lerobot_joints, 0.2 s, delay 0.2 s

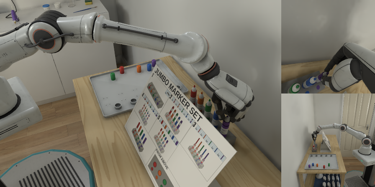R joints 44 61 42 -27 47 11, 676 -628 136, 1 -2 -100, 50 -86 3, 4, tips 22 47 176, 23 80 178, 9 64 89, -14 61 80, -31 59 72. Torso joints 496. Base. Camera 130 -900 715, 44 63 -64, 79 -61 -6
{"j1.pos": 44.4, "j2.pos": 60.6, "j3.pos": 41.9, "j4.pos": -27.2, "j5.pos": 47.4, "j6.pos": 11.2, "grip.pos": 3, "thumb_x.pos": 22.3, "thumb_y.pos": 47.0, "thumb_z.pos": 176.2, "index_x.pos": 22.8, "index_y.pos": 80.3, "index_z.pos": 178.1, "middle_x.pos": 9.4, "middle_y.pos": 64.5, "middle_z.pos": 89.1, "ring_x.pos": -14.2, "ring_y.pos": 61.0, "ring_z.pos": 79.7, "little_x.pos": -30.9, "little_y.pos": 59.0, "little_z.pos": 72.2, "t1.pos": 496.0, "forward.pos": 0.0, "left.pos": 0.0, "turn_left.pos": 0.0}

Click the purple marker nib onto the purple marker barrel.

{"j1.pos": 44.5, "j2.pos": 61.0, "j3.pos": 43.4, "j4.pos": -27.2, "j5.pos": 45.3, "j6.pos": 12.4, "grip.pos": 0, "thumb_x.pos": 23.5, "thumb_y.pos": 61.0, "thumb_z.pos": 172.3, "index_x.pos": 24.9, "index_y.pos": 67.4, "index_z.pos": 173.4, "middle_x.pos": 9.3, "middle_y.pos": 64.5, "middle_z.pos": 89.0, "ring_x.pos": -14.4, "ring_y.pos": 61.4, "ring_z.pos": 79.3, "little_x.pos": -30.3, "little_y.pos": 58.9, "little_z.pos": 72.3, "t1.pos": 496.0, "forward.pos": 0.0, "left.pos": -0.1, "turn_left.pos": 0.0}
